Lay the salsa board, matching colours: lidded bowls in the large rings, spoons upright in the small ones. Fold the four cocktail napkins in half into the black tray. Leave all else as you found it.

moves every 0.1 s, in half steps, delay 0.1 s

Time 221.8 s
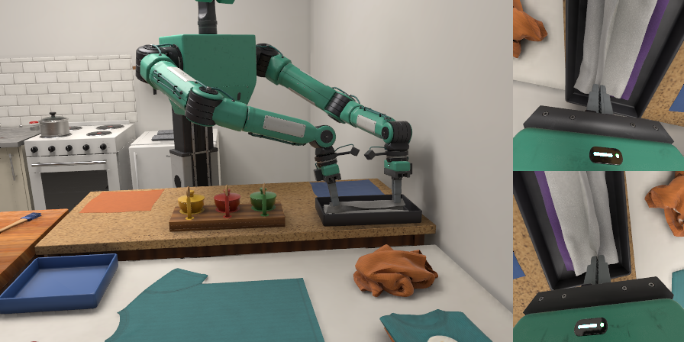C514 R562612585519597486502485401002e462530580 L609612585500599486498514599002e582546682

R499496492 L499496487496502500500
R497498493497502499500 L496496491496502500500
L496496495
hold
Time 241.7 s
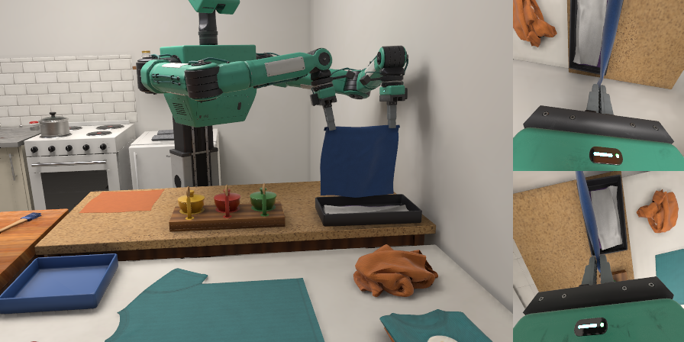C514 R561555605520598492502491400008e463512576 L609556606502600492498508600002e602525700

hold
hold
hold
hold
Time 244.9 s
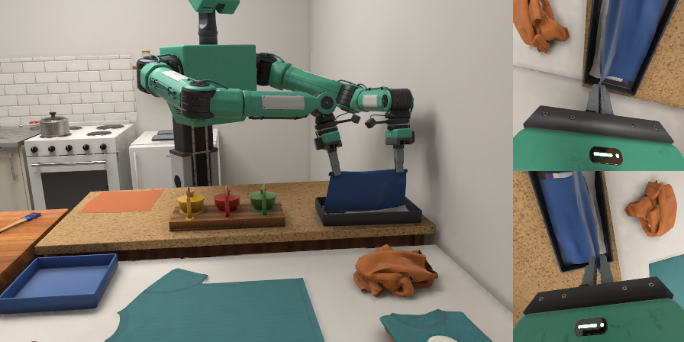C514 R562588581520596483502482402008e459526575 L610589582502598482498518598002e591538684

R497528477 L497528479498500501500
R498526496504500498500 L496526495504500500500
R498522521511500500500 L497520519508500499500
R495516539515500500500 L497516538513500499500
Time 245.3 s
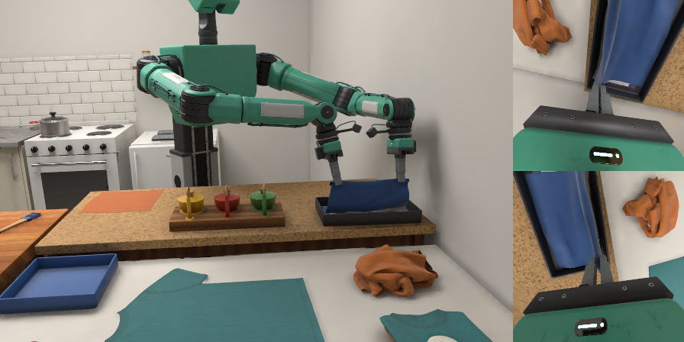C514 R562594580520597485502484401008e459529575 L610595580503599484498516599002e589540681

R497518547517500499500 L498518549518500501500
R496526545518500501500 L496524545520500500500e498498496
R495532539518500501500 L495530537520500500500
R497534534520500500500 L497532534520500500500
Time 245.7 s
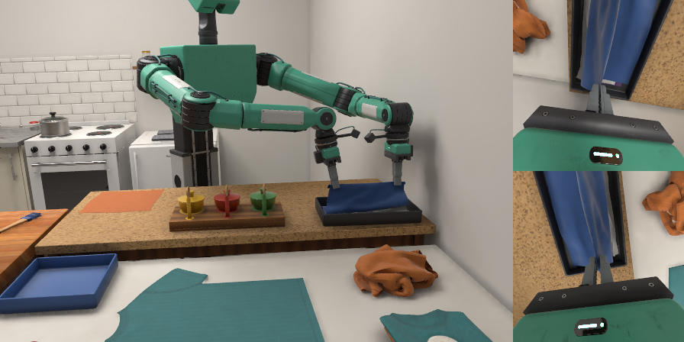C514 R562600590520598499502498400008e459535577 L610601590502600498498502600002e590540683

R496538530519500498500 L496536530518500501500
R496538526517500499500 L497538528515500500500
R496536521513500501500 L497538523515500500500
R497532519512500501500 L497532519513500501500
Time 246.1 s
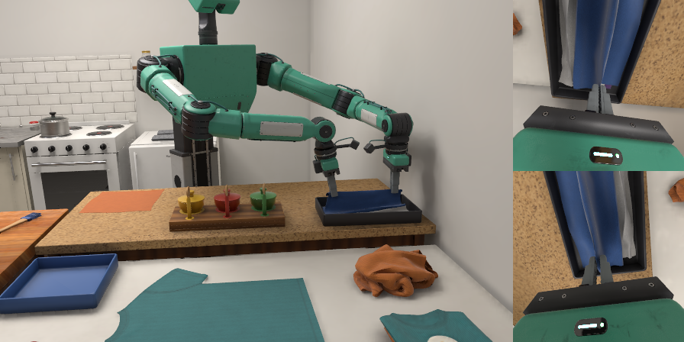C514 R562608594520598509502509400008e458541579 L610609595502600509498492600002e588543681

R498526514509500500500 L497524512509500500500
R498518510506500499500 L498518510506500499500
R496508506
L497500503
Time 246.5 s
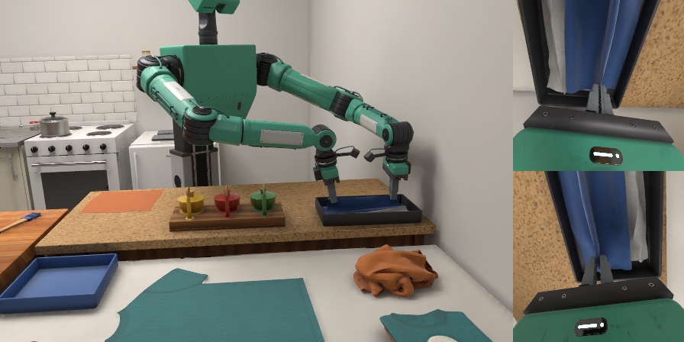C514 R562612596519597514502514401008e458544580 L610613597502599514498486599002e586544679

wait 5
R498498501
hold
hold
hold
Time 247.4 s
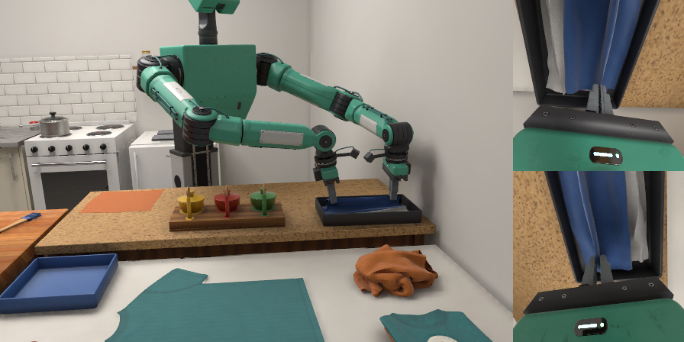C514 R562612596519597514502514401008e458544580 L610613597502599514498486599002e586544679

R496498506502500499500 L497498508503500501500
R496500511506500499500 L498498514506500499500
R497500517509500500500 L497500519509500500500
R498500521509500500500 L496500521509500500500
R498502525511498500500 L497500523511500500500
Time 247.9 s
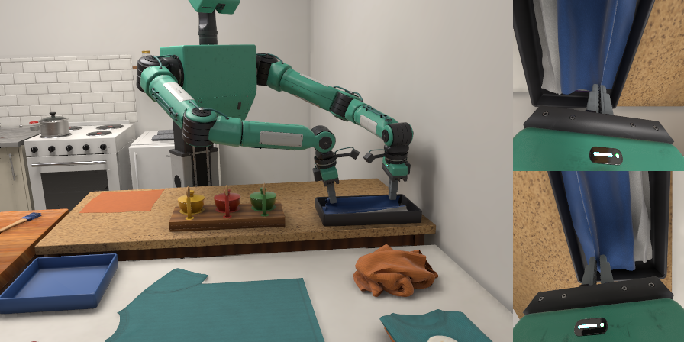C514 R562612599519596518502518402008e458545581 L610613600501598518498482598002e586544680

R497504523511498500500 L498502525511500500500
R498508514506500499500 L497506517
R498512505 L497512508
R497516499496500500500 L497516499497500499500
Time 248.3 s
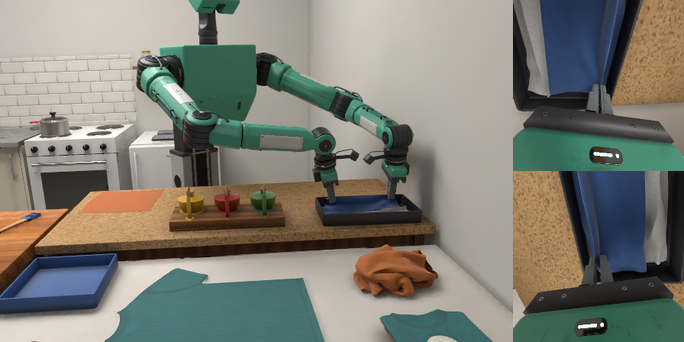C514 R562614602519595523502524403008e458548582 L610615603501597523498477597002e586545680

R496514495494500501500 L496514495496500500500
R498510495496500500500 L496510495494500501500
R498506496496500500500 L498504496494500501500
L497500499
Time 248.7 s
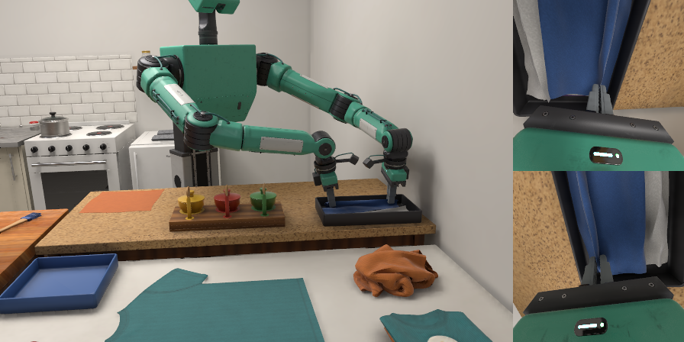C514 R562617601519596521502521402008e459548582 L610618602501598520498480598002e586546681

L497498499
hold
R496498500
R496498500499500498522 L496496502499500498528
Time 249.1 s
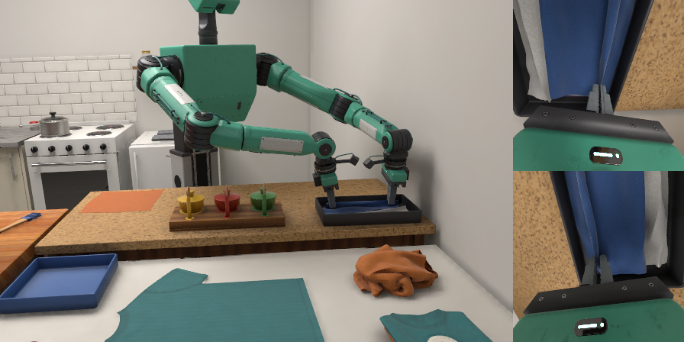C514 R562617601519596519502519402008e459548582 L610618602501598519498481598002e586547681

hold
hold
hold
R498498501
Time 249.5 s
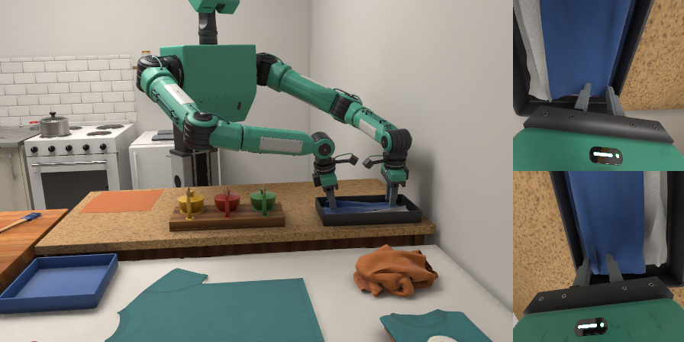C514 R562617601520596519502519402030e458548582 L610618602502598519498481598030e586547681

hold
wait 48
R498486501 L498486501
R498472501498500501500 L498472501498500501500
R497456499496500500500 L497456499496500500500e512480503
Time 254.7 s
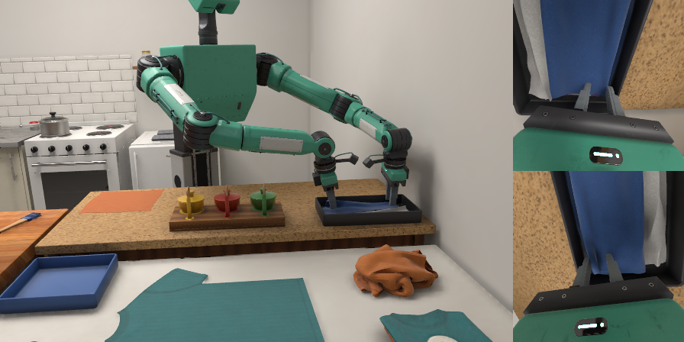C514 R562615601520596519502519402030e459547581 L610616602501598518498482598030e587546682

R497448497494500501500 L495448498494500501500
R497444493491500500500 L495444493491500500500
R497446488489502500500 L498446490489500500500
R498450486489500500500 L498448486489500500500
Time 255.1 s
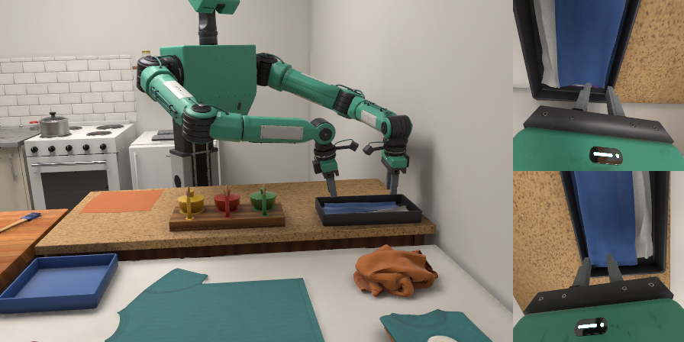C514 R562604599520597513502513401030e458541578 L609605600502599512498488599030e591542685

R499456487489500500500 L499454487489500500500
R498466490491500500500 L495466489491500500500
R497474493493500499500 L497476493
R497484497 L497486497497500499500
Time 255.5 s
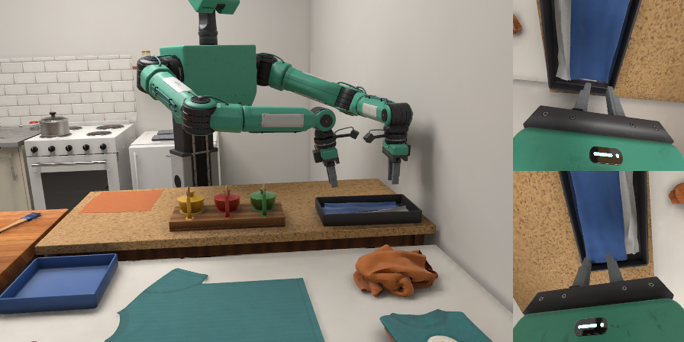C514 R562597597520598506502506400030e459536577 L610598598501600506498494600030e592540686

R497494499 L497492499
hold
hold
hold
hold
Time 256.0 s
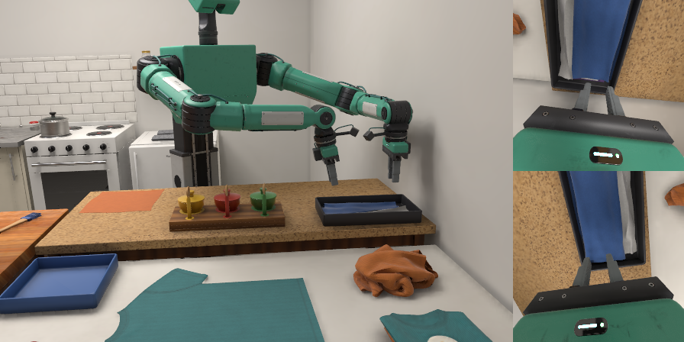C514 R562597597520598506502506400030e459535577 L610597598502600506498494600030e592540687

R482492508498496501512 L482492514498496501512
R466484517498492501500 L465484529498492501500
R448476525497490503500 L448476545497490503500e521506548
R438472532497488503500 L435472555495488504500e523506558
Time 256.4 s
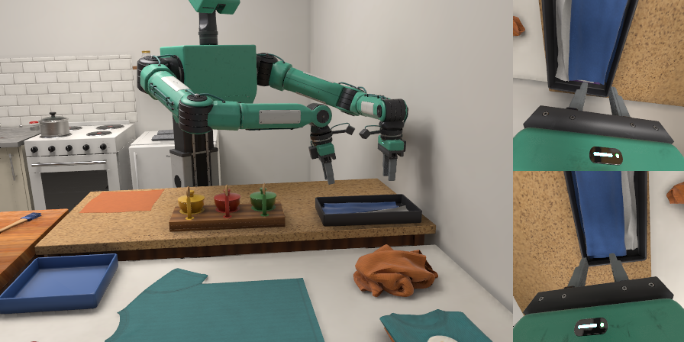C514 R556594600518598505507504400042e455534574 L604595603500600504493496600042e595541693

R432472534495486504500e462494479 L430470559495486504500
R429472533495484504500 L427472556497484503500
R427476528498486505500 L422476552497484503500
R423478523498486505500 L418478547497486503500
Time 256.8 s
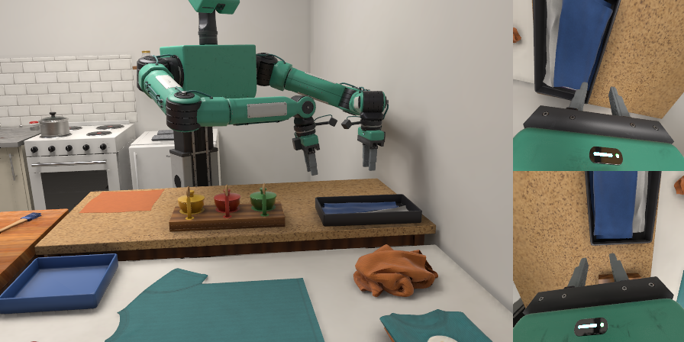C514 R542589606516599504517501401042e446532569 L589590614498600501483499598042e599543706

R419482518498486505500 L415480540498486505500
R415484511497486503500 L411484535498486505500
R414490503497488503500 L408488525499488503500
R411494498500488504500 L405494518499488503500e491514489
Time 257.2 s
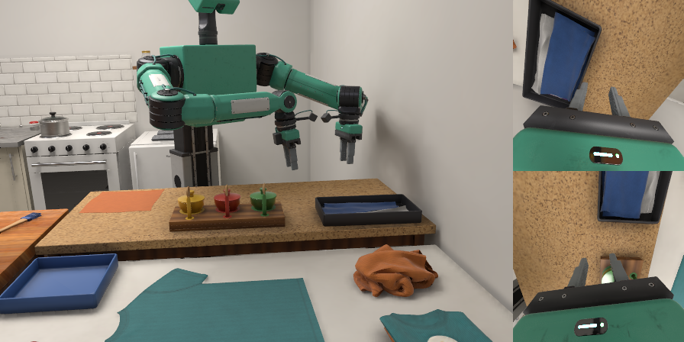C514 R525585609513599503526499404042e434530565 L572586622496600498473501596042e599546711

R410496494500488504500 L402496510500488504500e488516479
R408498490500488504500 L403498508500488504500e483520472
R408500490500488504500 L403498508500488504500e479524468
R413500490500488504500 L406498509499488503500e478522466
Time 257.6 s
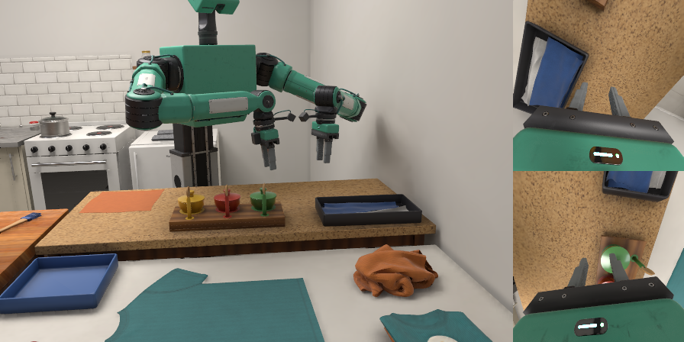C514 R507585607510599503535500406042e418528561 L552586623494600497465500594042e596550706

R418498492499490503500 L412500508499490503500
R429498492499490503500 L422500506499492503500
R443498495 L439500505501494502500
R462500497501494502500 L458498503501496502500
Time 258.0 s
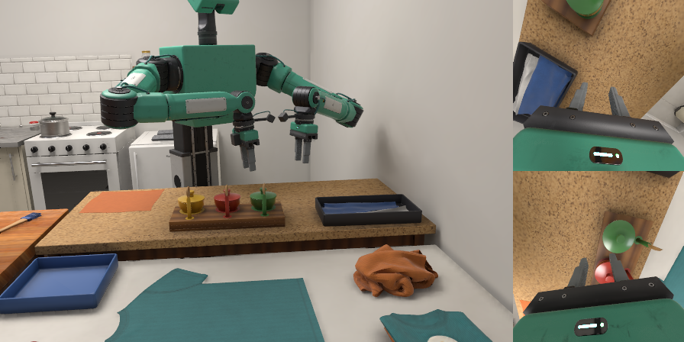C514 R492585605509600503541499409042e404527561 L535586625493600496459500591042e592554700

R480498500 L477498503
R494498501
hold
hold
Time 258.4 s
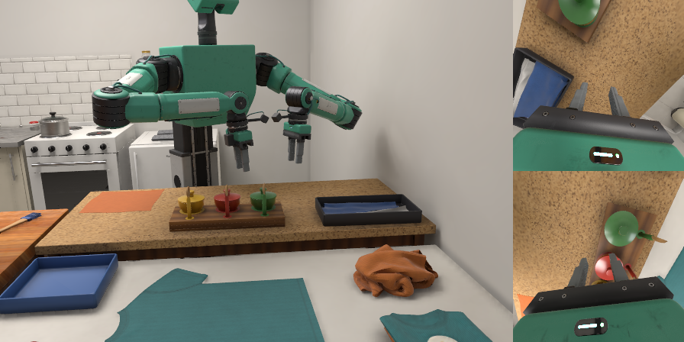C514 R489585604508600504543500409042e401527561 L533586625492600497458500591042e591555698

hold
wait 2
R502500504 L501500502
L501500502500498500500
hold
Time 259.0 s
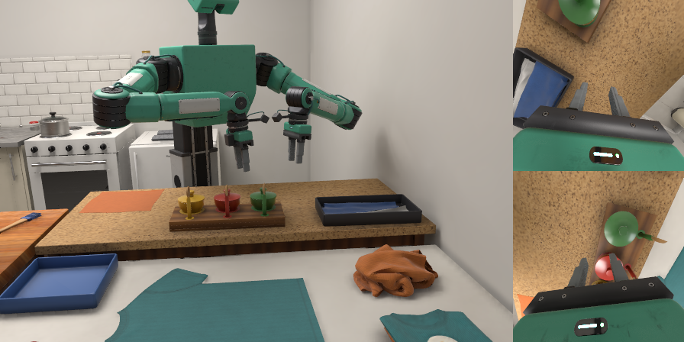C514 R490585605508600504542500409042e402527561 L533586625492600497458500591042e591555698

R499498503 L499498503
hold
B498499497
B492495487
B482489473
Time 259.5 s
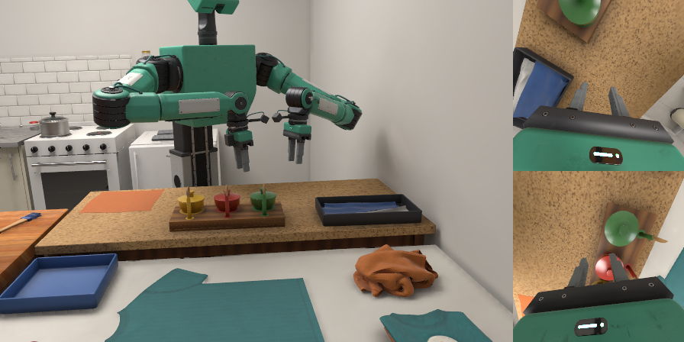C514 R488586604508600504541500409042e398527562 L531587624492600497459499591042e589555697

B473483460
B464478448
B458475438
B452472429
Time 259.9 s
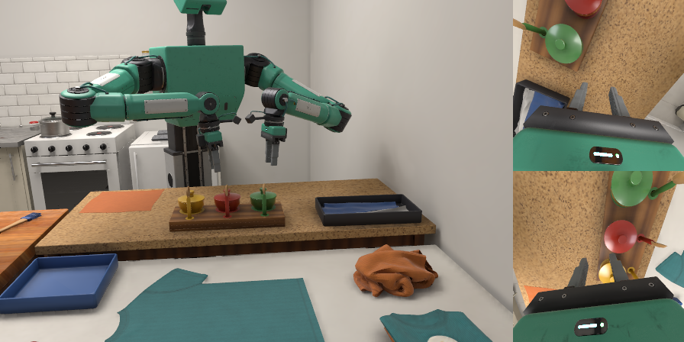C514 R456585607509600503528500404042e362527577 L502586620491600498472500596042e571555683

B450471425
B448470422
B448470423
B451471427
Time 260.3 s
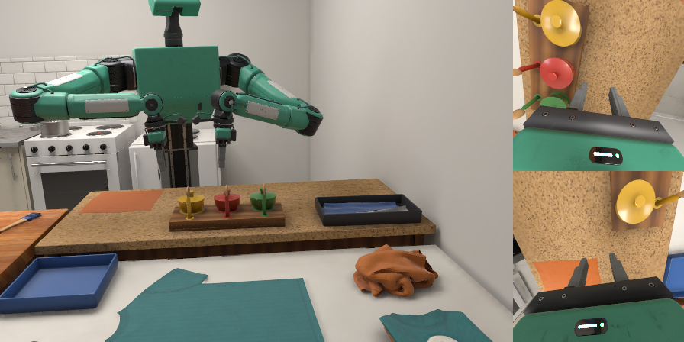C514 R411585618509600501506500400042e313527610 L459586621491600500494500600042e540555668

B456474435
B463478444
B470482455
B479487469
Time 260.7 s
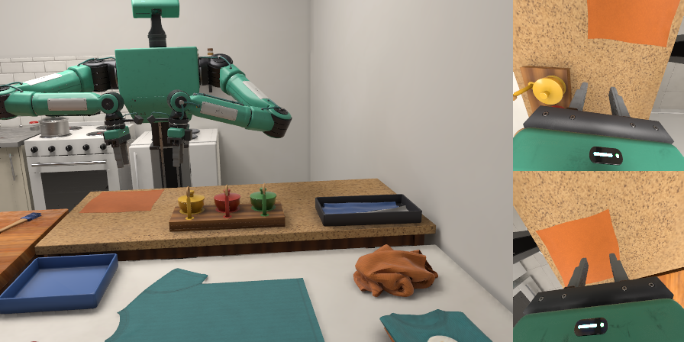C514 R379585634509600499489500401042e282527642 L426586629492600501511500599042e515555661

B489493484
hold
hold
hold
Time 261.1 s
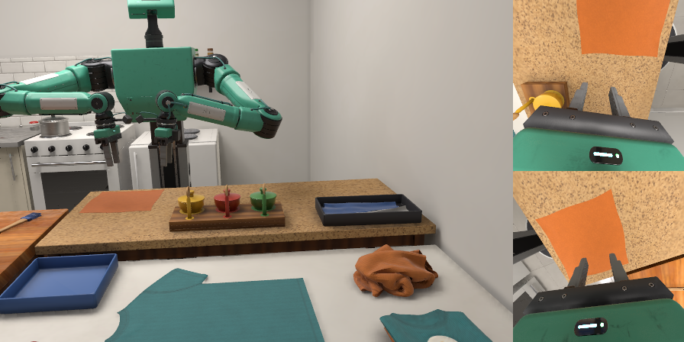C514 R375585636509600499486500401042e277527648 L422586630491600502513500599042e510555660

hold
hold
hold
hold
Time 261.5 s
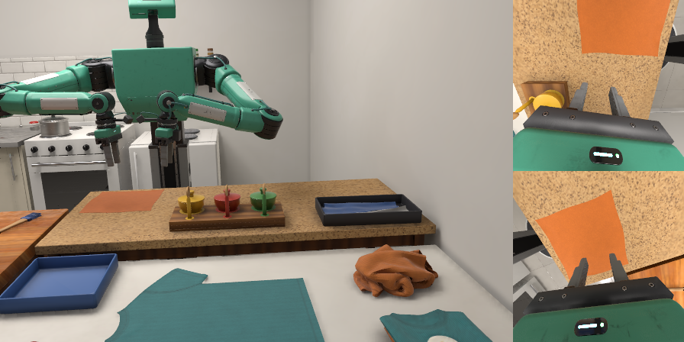C514 R374585637509600499486500401042e277527648 L421586630491600501513500599042e510555660

hold
hold
hold
R487506495500498500500 L488506499500498500500
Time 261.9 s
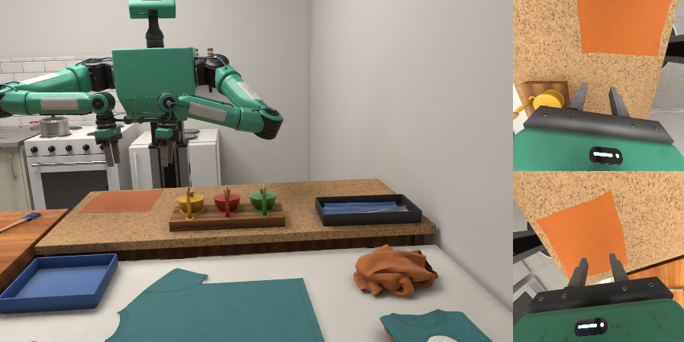C514 R375585637509600499486500401042e277527648 L422586630491600502513500599042e510555660

R472518482500494500500 L474518492500494500500
R458530470500492500500 L460528485500492500500
R449536464500490500500 L452534480500490500500
R444538461500488500500 L446538478500488500500
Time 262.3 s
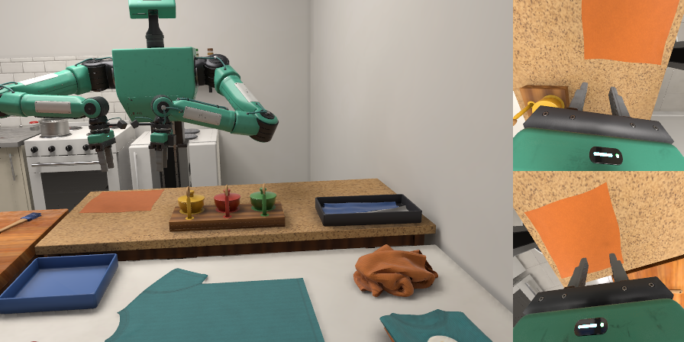C514 R367591631509600499492500400042e271528652 L414592627491600502508499600042e503559658

R445538459500488500500 L446540478498488501500
R448542462498488501500 L450544481498488501500
R455548467498490501500 L458548484498490501500
R471554478500494500500 L471554489498494501500
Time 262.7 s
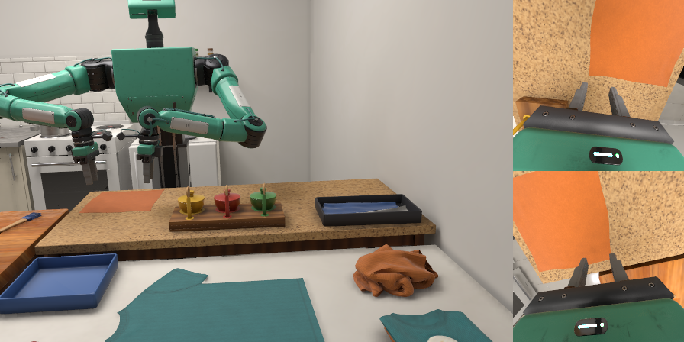C514 R356600622509600500500500400042e266530658 L404601622491600500500499600042e493563656

R486556489501496502500 L487556495498496501500e485516506
R497548497 L497550499
R501534502 L503534501
R502518504 L502518504
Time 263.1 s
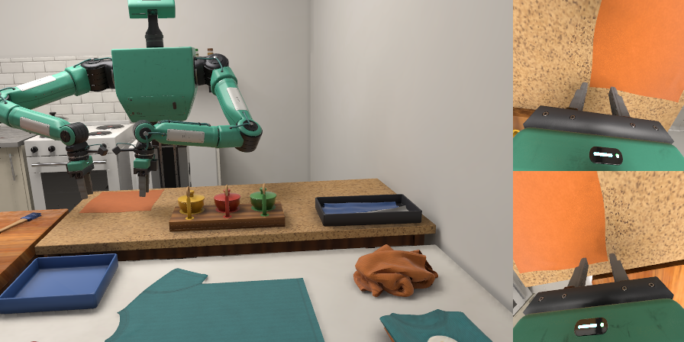C514 R354611621509600501502501400042e267534658 L402612621491600500498500600042e492567658

hold
hold
hold
R500512500 L500512500
R497526499 L497526499
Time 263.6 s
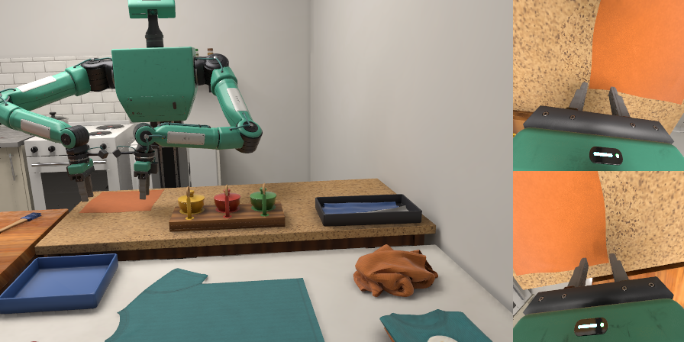C514 R354612621509600501502500400042e267534659 L402613622491600500498500600042e491567659

R496534500 L496534500
R496532500 L496532500
R498526501497500499500 L496528500500500500500
R498520501e504504498 L498522501
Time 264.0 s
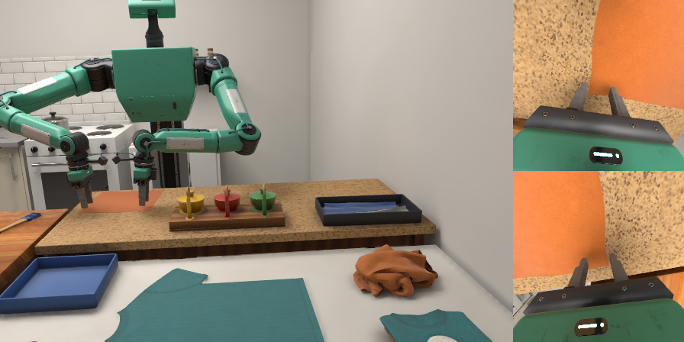C514 R353619620509600501502500400042e267537659 L400620621491600500498500600042e489570660

L499510503
hold
R503498503
hold
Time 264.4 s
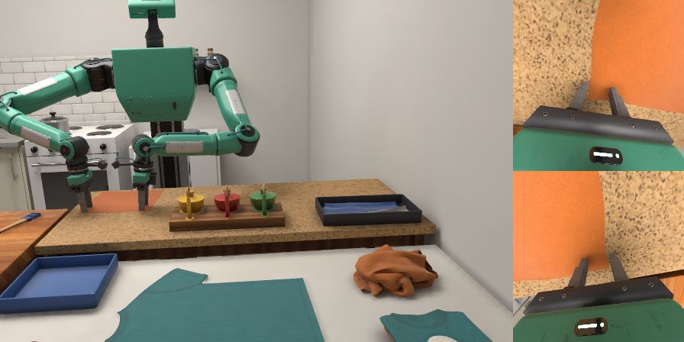C514 R352621620509600500502499400042e267537659 L400622621491600500498500600042e489571660

hold
hold
R501500502 L501500502
R501502502 L501502502
R501504502 L501504502
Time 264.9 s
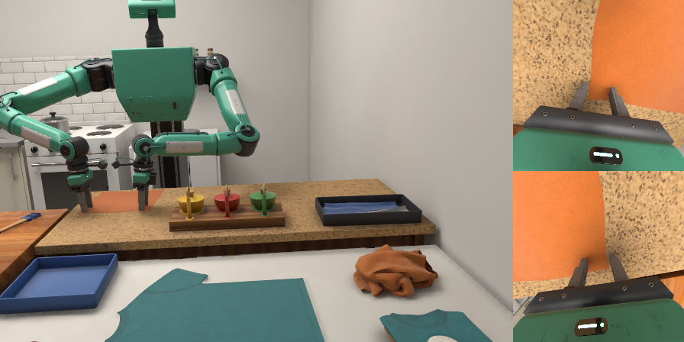C514 R352621620509600500502499400042e267537659 L400622621491600500498500600042e489571660

R503504503 L501506502
R503504503 L501506502
R503504501 L501506502
R503506501 L501506502
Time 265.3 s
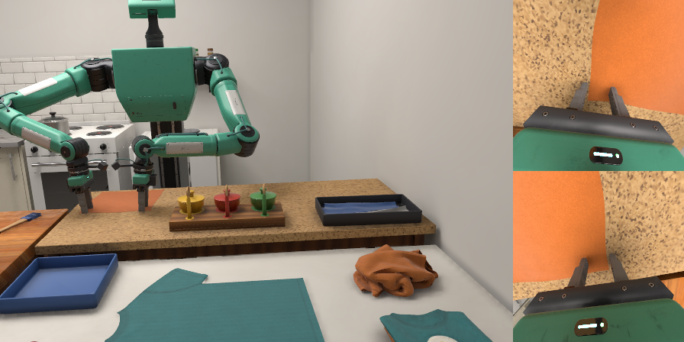C514 R352622620509600500502499400042e268538659 L400623621491600500498500600042e489571661

hold
R503504501
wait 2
R503504503500500500492 L501506502500500500492
L501504502
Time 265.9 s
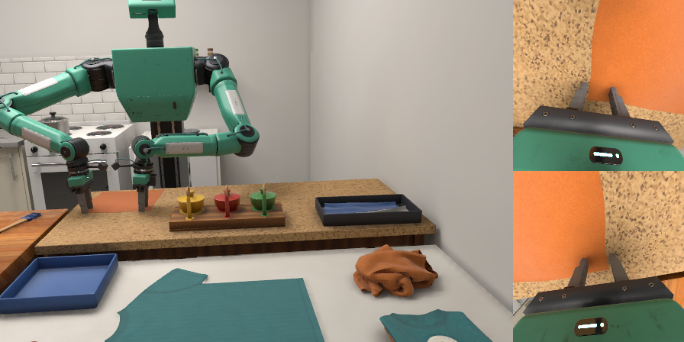C514 R352622620509600500502500400042e268538659 L400623621491600500498499600042e488571660

R502504499497500499492 L503504501498500501492
L502504499
R501502497497500499492 L501504497498500501492
hold
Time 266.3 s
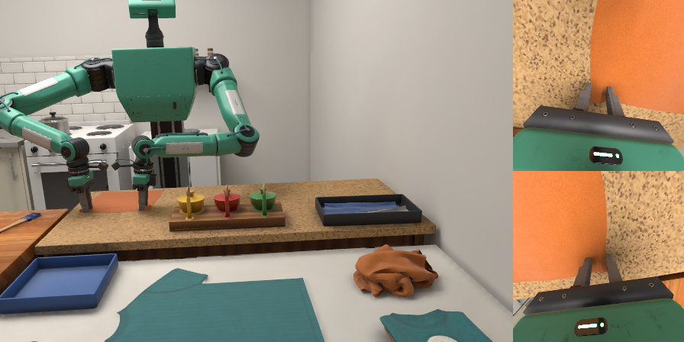C514 R353622621509600500502500400021e268538659 L400623622491600501499499600021e488571661

R501504497500500500492 L501506497498498501492
L502504499
R502504499498500501495 L502504499497500499494
hold
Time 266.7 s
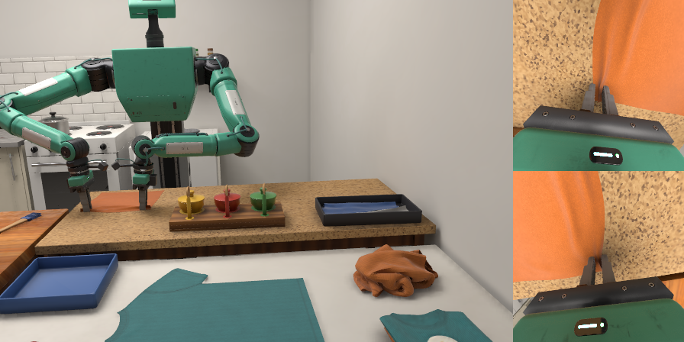C514 R353622620509600501502500400007e268538659 L400623621491600501498499600008e488571661

R501504502500500500497 L502506499498500501497
hold
R501504502500500500497 L504504498500500500497
hold
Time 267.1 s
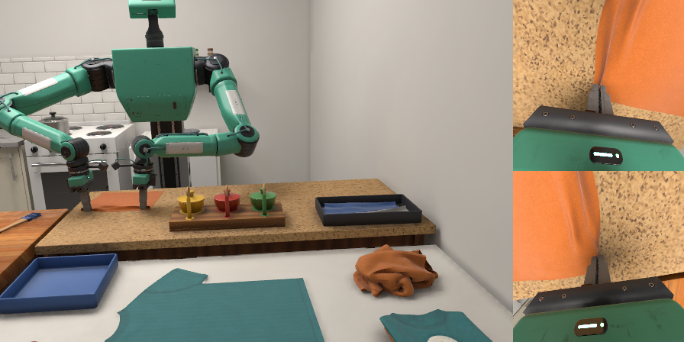C514 R353622620509600500502500400002e268538659 L400623621491600500498500600002e488571661

hold
hold
R501506502
L502506499
hold
R501504502
hold
L504504498
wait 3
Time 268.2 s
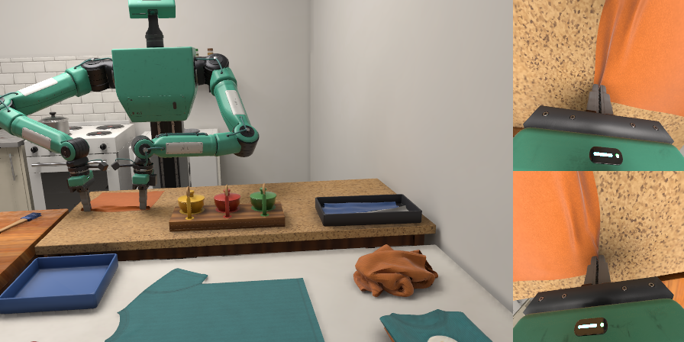C514 R353622620509600500502500400002e268538659 L400623621491600501498499600002e488571661

L502506499
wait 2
R500488504497500499500 L503488501496500500500
R501468506494500501500 L503468503494500501500
R501442506492500501500 L503442507491500500500
R502426510491500500500 L502426510489500500500
